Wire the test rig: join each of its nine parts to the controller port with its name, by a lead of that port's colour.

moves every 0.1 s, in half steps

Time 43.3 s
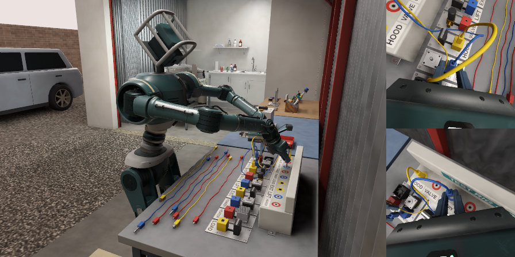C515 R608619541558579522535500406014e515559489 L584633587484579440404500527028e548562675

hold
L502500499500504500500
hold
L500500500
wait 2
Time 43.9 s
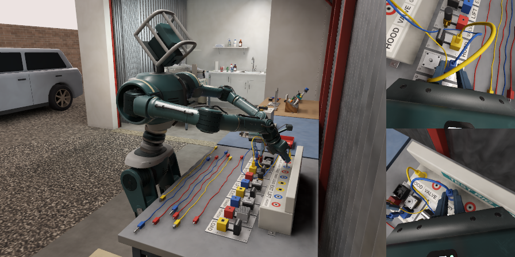C515 R608619541558579522535500406014e515559489 L584633587480579442405500533028e549563673

L498500501500500500472
hold
hold
hold
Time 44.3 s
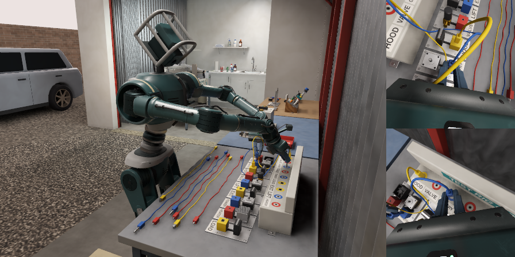C515 R608619541558579522535500406014e515559489 L584633587480579442405500533014e549563673

hold
hold
L502500499500500500510
L502500499500500500506
L500500500
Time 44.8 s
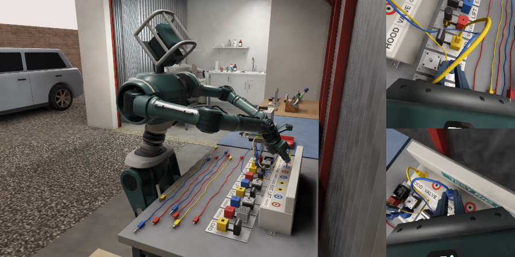C515 R608619541558579522535500406014e515559489 L584633587480579442405500533020e549563673

Le504490498
L500498500
L500492500
L500492500
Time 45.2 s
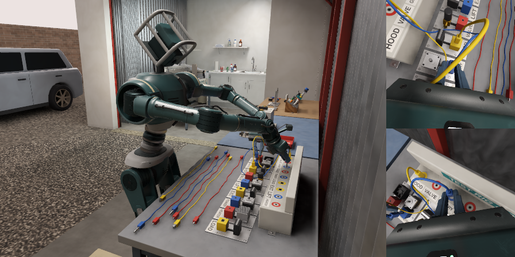C515 R608619541558579522535500406014e515559489 L584632587480579442405500533020e550562673

hold
hold
L500500500500500500480
hold
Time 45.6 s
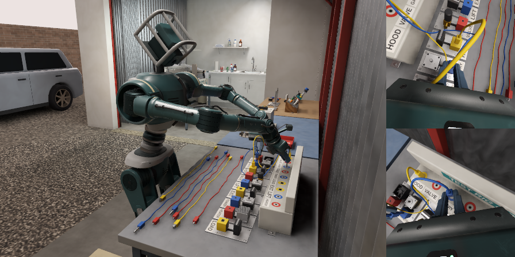C515 R608619541558579522535500406014e515559489 L584632587480579442405500533015e550561673

hold
hold
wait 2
R500514500 L500512500
R500526500 L500526500
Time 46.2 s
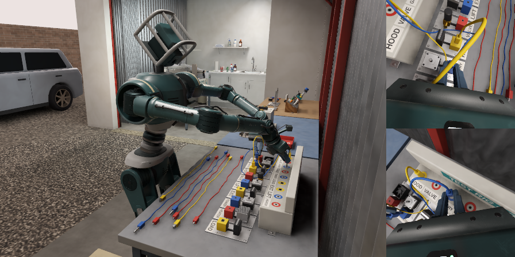C515 R608621541558578522535500406014e515559490 L584633587480578441405500533014e550562673

R500534500 L500534500
R500538500 L500538500502500499500
R500544500 L500544500
R500548500 L500550500
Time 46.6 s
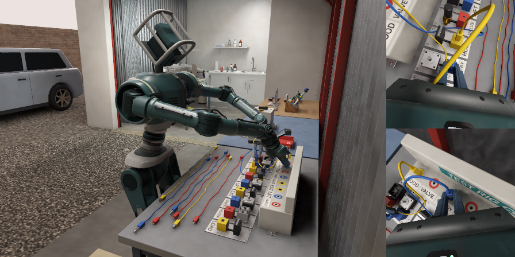C515 R608625541559577522535500406014e514562490 L584637587480578440406501533014e550564672

R500538500 L501540502
R500530500 L500530500
R500514500 L500516500
R500498500 L500500500
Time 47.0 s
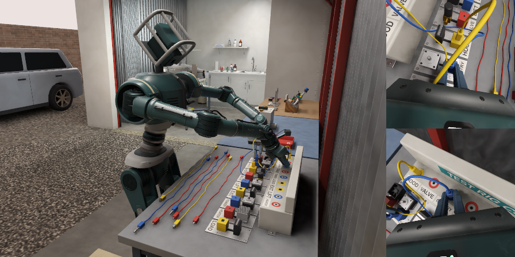C515 R608625541559577522535500406014e514563490 L584637587480578440406500533014e550564672

R500496500 L500496500
R500494500
hold
hold
hold
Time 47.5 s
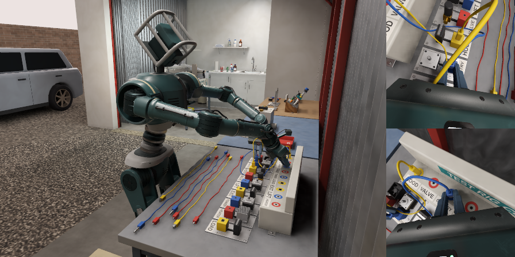C515 R608625541558578522535500406014e514562490 L584637587480578441405500533014e550564673

L500494500
L500492500
hold
L500490500
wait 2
R500494500500500500510 L500490500500500500510
hold
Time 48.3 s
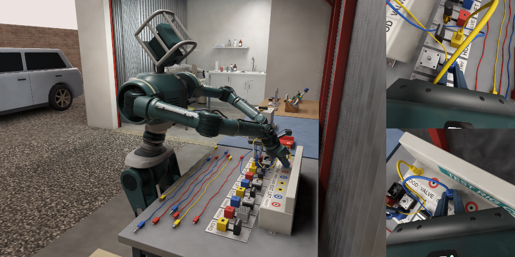C515 R608625541558578522535500406014e514562490 L584637587480579442406500533014e550564672

hold
hold
hold
hold
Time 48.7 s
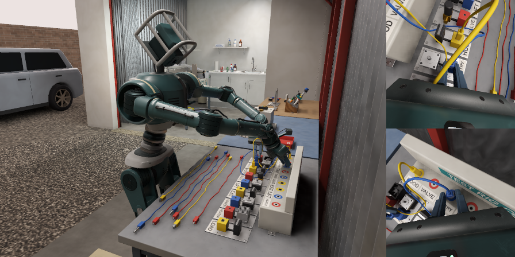C515 R608624541558578522535500406024e514562490 L584637587480579442406500533014e550564672

hold
hold
R495494498
R479472492 L500502504
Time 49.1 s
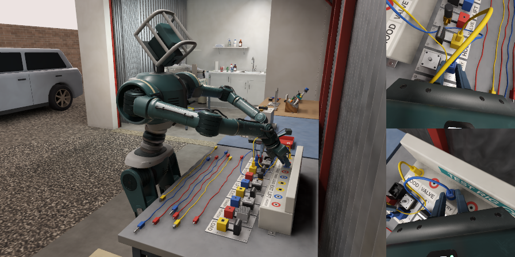C515 R607624541558579522535500406024e514562489 L584636587480579442405500533024e550563673

R459452481499500503500 L501496506
R439440470494496507500e475446439 L501492506
R427446462488494512500e472438442 L501492506
R420462457482490519500 L501490508
